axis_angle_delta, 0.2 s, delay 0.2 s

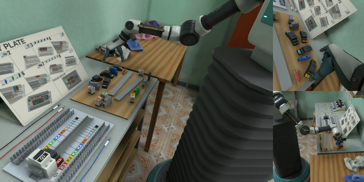R 523 -476 860, 0 0 -100, 97 23 0, 71, tips 15 -12 123, 15 105 124, 7 43 74, -10 40 66, -21 39 60. Base. Camera 493 481 1322, -11 -81 -57, -99 6 11

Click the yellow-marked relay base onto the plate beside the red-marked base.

position: -0.6 -0.4 -1.4; rotation: 0.03 0.15 -0.99 0.5; gripper: 6.5; thumb: 0.0 0.6 0.2; index: 0.0 -0.4 0.1; middle: 0.0 0.1 -0.1; ring: 0.0 0.0 0.0; little: 0.0 0.0 0.0
base: 0.0 0.0 0.0
